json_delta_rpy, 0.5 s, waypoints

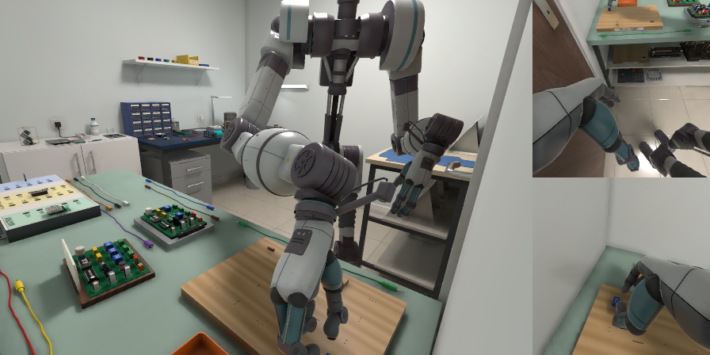R 849 -124 46, 21 27 -94, 76 -65 -2, 11, tips 25 37 133, 26 81 135, 8 55 93. L 256 187 50, -40 -26 -88, -91 25 34, 119, tips 21 14 152, 30 -130 154, 6 -130 154. Base. Camera 1132 -182 376, -95 -8 -31, -9 100 2

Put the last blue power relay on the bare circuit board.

{"right": {"position": {"x": -0.6, "y": 0.3, "z": -2.7}, "thumb": {"thumb_x": -0.5, "thumb_y": -0.8, "thumb_z": -0.5}, "index": {"index_x": -0.1, "index_y": -0.1, "index_z": 0.0}, "middle": {"middle_x": 0.0, "middle_y": 0.1, "middle_z": 0.2}}, "left": {"position": {"x": -0.3, "y": -0.3, "z": -0.3}, "thumb": {"thumb_x": 0.0, "thumb_y": -0.1, "thumb_z": 0.0}, "index": {"index_x": 0.0, "index_y": 0.1, "index_z": 0.0}, "middle": {"middle_x": 0.0, "middle_y": 0.1, "middle_z": 0.0}}, "base": {"forward": 0.0, "left": -0.1, "turn_left": 0.0}}
